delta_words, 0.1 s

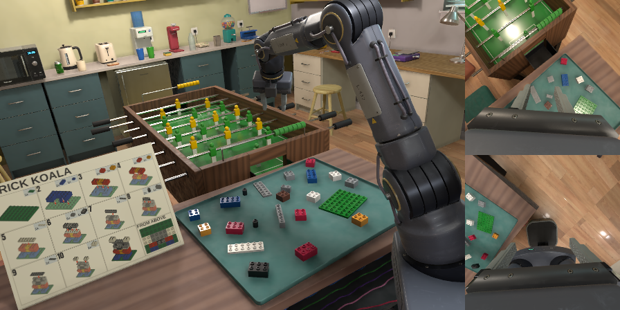R 642 262 868, 0 100 0, 96 0 -28, 110. L 96 353 1122, 4 90 44, 97 7 -25, 48. Base. Camera 642, -4 41 91, 100 10 0

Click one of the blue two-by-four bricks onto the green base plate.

R right 0 tipaway 0 L right 28 down 49 away 5 tipnear 7 ccw 2 tipleft 1 B500500500
